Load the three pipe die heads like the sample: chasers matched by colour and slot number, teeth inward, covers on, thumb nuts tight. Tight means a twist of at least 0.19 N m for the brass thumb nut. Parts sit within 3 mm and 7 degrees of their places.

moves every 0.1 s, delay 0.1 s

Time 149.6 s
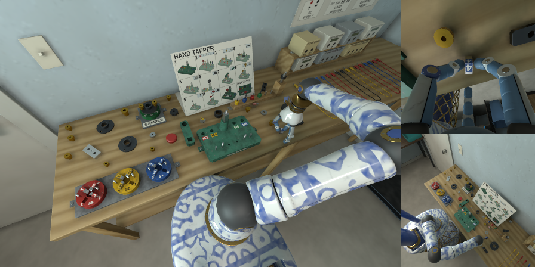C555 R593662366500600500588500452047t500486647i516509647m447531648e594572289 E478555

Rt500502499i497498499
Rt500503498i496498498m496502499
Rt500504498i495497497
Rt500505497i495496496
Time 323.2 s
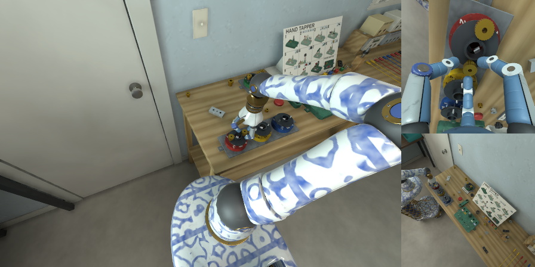C555 R545647353500600500484500599035t500475647i522513647m478512646e575548287 E478555

R501500501499443499500
R500500501500443499500e522526504
R499500501500443499500
R500501501499443499500e519527505
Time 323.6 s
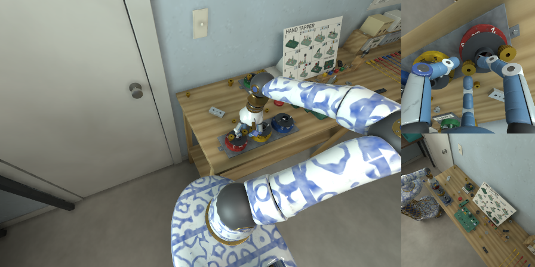C555 R545647354500600500410500544035t500475647i522513647m478512646e586559287 E478555

R500501502499443499500
R500502502500447499500
R499501500500467499500e508515504
R499500499500488500500
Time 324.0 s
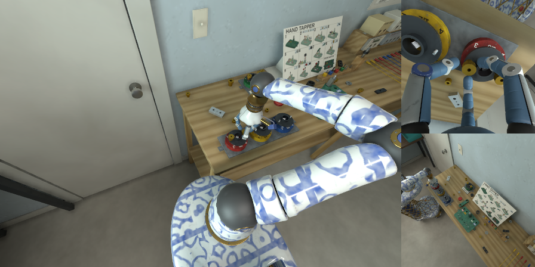C555 R545648354500600500403500474035t500475647i522513647m478512646e592569289 E478555

hold
hold
Rt500503500i497498500m502499500
Rt500505500i495497500m504498500
Rt500505500m504498500
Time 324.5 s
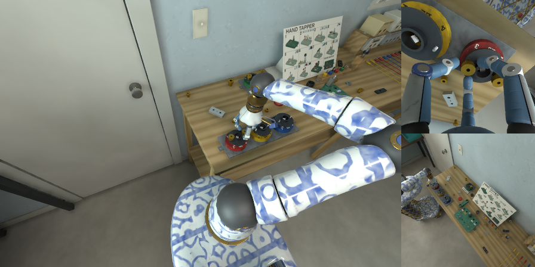C555 R545648354500600500407500464034t500475647i522513647m478512646e594571290 E478555

Rt500504500i496498500m504498500
Rt500507497i491495496m508495496
Rt500501500i499499500m502499500
R500500500500504500500
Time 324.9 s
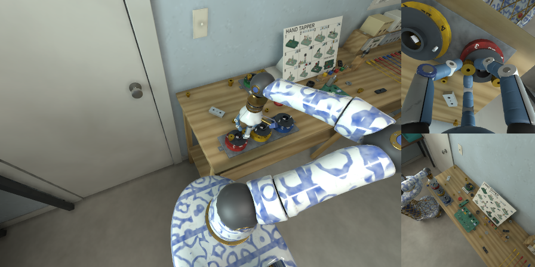C555 R545648354500600500407500464024t500481647i517510647m482510646e593571290 E478555

R500500500500524500500i499499500
R501500500500547500500t500505498i493496497m506497497
R501500500500558501500t500508496i489494494m510494494e485475497
R501500500501560501500t500506497i491496496m508495496
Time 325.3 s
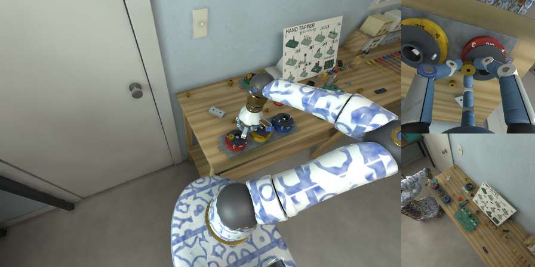C555 R545648354500600500400500498022t500481646i517509647m483510647e590566289 E478555

R500500499501559501500t500503499i493499497m504495498e481475496
R500499499500560500500t500503499i491499497m505494498
R500499499500560501500t500505498i489498496m507493496e476475498
R500499499501560501500i490498496
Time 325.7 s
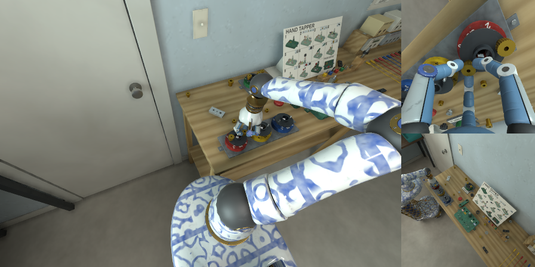C555 R545648354500600500435500576020t500483646i516508646m484511646e582555288 E478555

R500500498501560501500t500504499i491499497m505494497e473476499
R499500499500560500500t500502499i492499497m504494497
R499499499500560501500i493500498m503494498e470479502
R499499499501559501500t500500499i494500498m502494498
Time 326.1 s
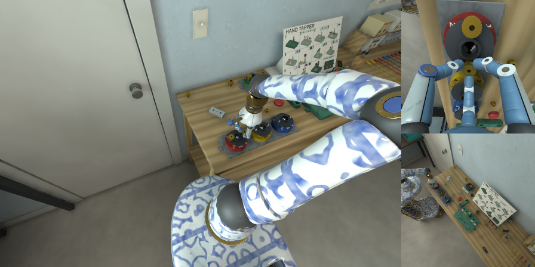C555 R544649354500600500518500598020t500484646i516508646m484511646e570545288 E478555

R499500499501559500500i495500498m501495499e470484502
R499500499500560500500i493500498m503494498
R499499500500560501500t500504499i491497496m508495497
R500499500501560501500t500507498i486495494m512494494e476490504
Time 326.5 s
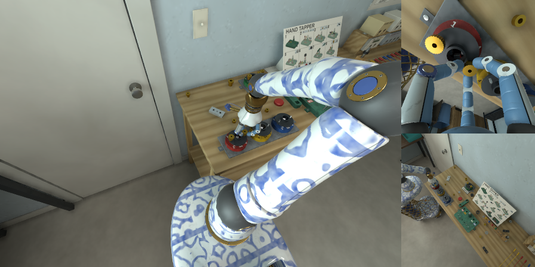C555 R544648354501600500587499549021t500483645i518507646m482510646e558538289 E478555

R500500500501560500500t500507497i485496493m512493493
R500500500500560500500t500504498i486499495m510492495
R500499501500560501500t500502499i487504497m505493497e483496503
R501499500501560501500t500501500i489507498m503493498
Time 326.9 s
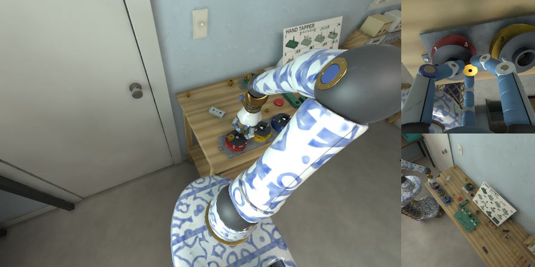C555 R544648354500600500596500474019t500485645i519502646m485511645e547534291 E478555

R500499500501560500500t501500500i491509499m501491498e488497502
R499500500500556500500i493508499m500493499
R500500499500536500500t500499500i494508499m500495499
R499500499500513500500t500498501i496502499m502500500
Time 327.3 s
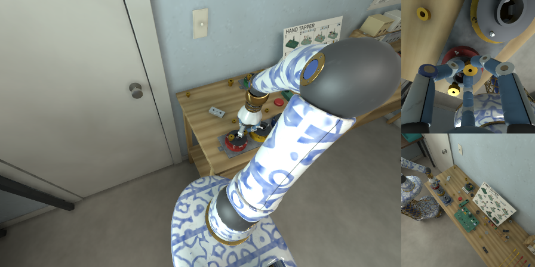C555 R544648355500600501541500409020t500484645i519503646m483510646e543533292 E478555

Ri496500498m503501499
Rt500502499i492498497m506498498
R499500499i491498496m506497497
Rt500500499i494500498m503499498
R499499500500499500500t500495501i500503499m498502500
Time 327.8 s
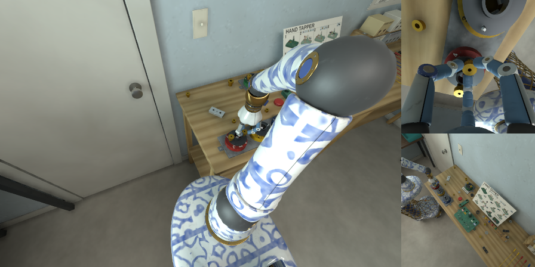C555 R544648355500600500521500402021t500483645i519507647m484509646e541533292 E478555

R499498500500497500500t500492501i503505500m495504501
R500498500500495500500t500492501i503505500m494504501
R500499499500489500500i503504500
R500500499499479500500i502502500
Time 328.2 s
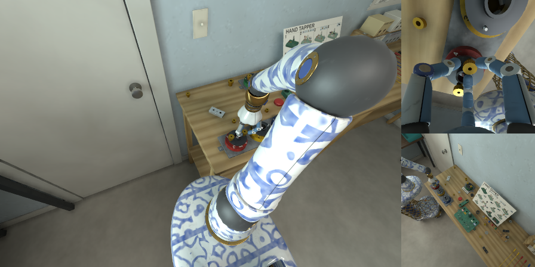C555 R544648355501600500525500403031t500476646i521512646m480511646e541533292 E478555

R499500499499463500500
R499500500500449500500e512503497
R500500499500442500500
R501500499499440500500i500499500e517504496
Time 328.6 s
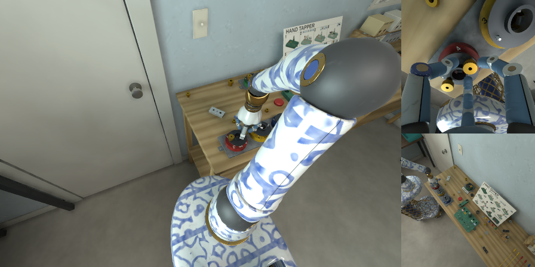C555 R544648354500600500561500421036t500474646i523513646m477513647e544533291 E478555

R500500499499440499500e519505496
R500500499500441499500
R501500498500441500500e523508495
R501500499499440500500
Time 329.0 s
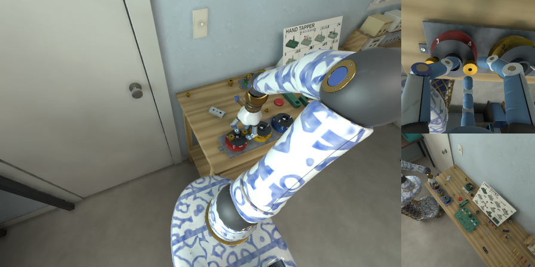C555 R544648354501600500600499508036t500474646i523513646m477513647e551535289 E478555

R502500500499440500500e530513496
R501500500499441500500e532516496
R501500500500441500500e533519496
R501500500500440499500
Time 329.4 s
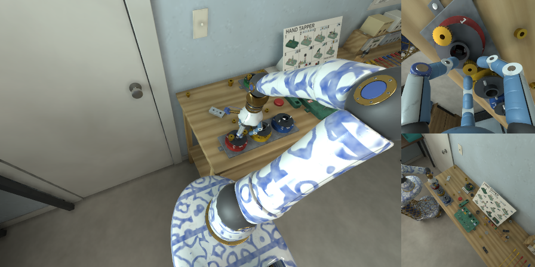C555 R544648353500600500557500582036t500474646i523513646m477513647e563540288 E478555

R501500500499440499500e531522499
R501500500499441499500
R501500501499441499500e529526501
R500500501499440499500
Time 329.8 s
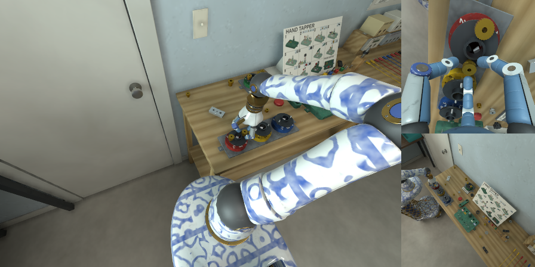C555 R545648353500600500472500596036t500474646i523513646m477513647e576550287 E478555

R501501502499440500500
R501502501500445500500e521526504
R500501500500465499500
R499500500500487499500
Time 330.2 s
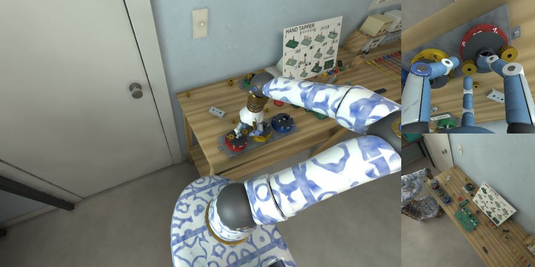C555 R545648354500600500409500541036t500474646i523513646m477513647e587561288 E478555

R499500500
hold
Rt500502500i498499500m503499500
Rt500504500i496498500m505497500
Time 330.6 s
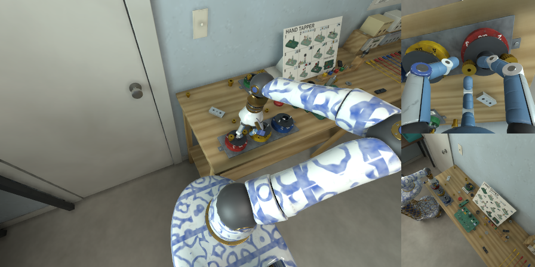C555 R545648354500600500405500530036t500474646i523513646m477513647e588562288 E478555

Rt500504500i496498500
Rt500504500i496498500m505497500
Rt500502499i497498499m504498498
Rt500512495i485492493m515491492
